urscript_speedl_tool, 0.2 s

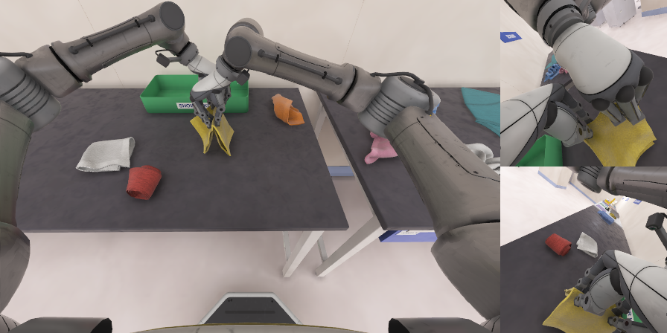R -117 335 466, 0 100 0, -100 0 0, 4, tips 16 33 135, 25 53 136, 6 55 136, -11 51 131. L -107 334 558, 0 100 -1, -100 0 0, 3, tips 16 -36 135, 26 -55 136, 2 -55 134, -12 -50 131. Base. Head 0 49. Camera 482, 0 75 66, 100 0 0

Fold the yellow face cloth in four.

speedl(in_tool([0.000, 0.000, 0.000, 0.00, 0.00, 0.00]), a=5) # right
rq_move(255) # right
set_thumb([0.000, 0.000, 0.000]) # right
set_index([0.000, 0.000, 0.000]) # right
set_middle([0.000, 0.000, 0.000]) # right
set_ring([0.000, 0.000, 0.000]) # right
speedl(in_tool([0.000, 0.000, 0.000, 0.00, 0.00, 0.00]), a=5) # left
rq_move(255) # left
set_thumb([0.000, 0.000, 0.000]) # left
set_index([0.000, 0.000, 0.000]) # left
set_middle([0.000, 0.000, 0.000]) # left
set_ring([0.000, 0.000, 0.000]) # left
set_base([0.000, 0.000, 0.00])
set_head([0.00, 0.00])
